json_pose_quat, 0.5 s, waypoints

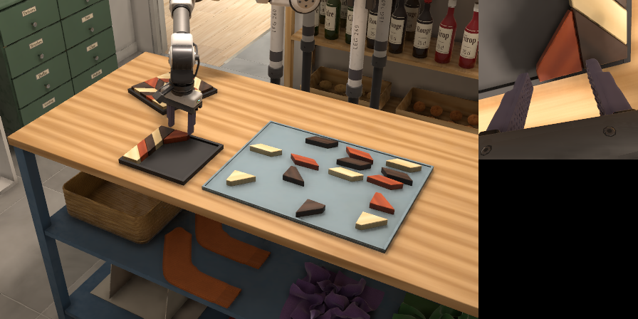R 793 -113 51, 0 -10 -99, 1 -99 10, 56. Base. Camera 2057 846 1009, -71 -43 -56, -51 86 -2
{"arm": {"position": [0.793, -0.113, 0.051], "rotation": [0.051, 0.999, 0.004, -0.001], "gripper": 0.056}, "base": [0.000, 0.000, 0.000]}

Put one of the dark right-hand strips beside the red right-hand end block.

{"arm": {"position": [0.754, -0.026, 0.075], "rotation": [0.036, 0.980, 0.194, 0.006], "gripper": 0.041}}
